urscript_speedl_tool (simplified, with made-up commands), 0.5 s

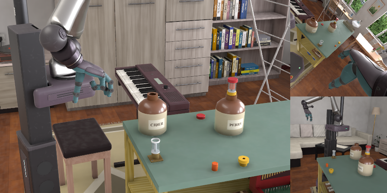R -170 502 1210, 0 100 0, 86 0 52, 96, tips 15 -9 124, 23 101 125, 6 103 125, -10 40 66, -22 39 60. Base. Camera 927, 0 38 92, 100 0 0

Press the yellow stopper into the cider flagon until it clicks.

speedl(in_tool([-0.016, 0.134, 0.049, 0.00, 0.01, 0.15]), a=5)
rq_move(91)
set_thumb([0.000, 0.018, 0.001])
set_index([0.001, -0.014, 0.000])
set_middle([0.000, -0.017, 0.000])
set_ring([0.000, 0.000, 0.000])
set_little([0.000, 0.000, 0.000])
set_base([0.000, 0.000, 0.000])
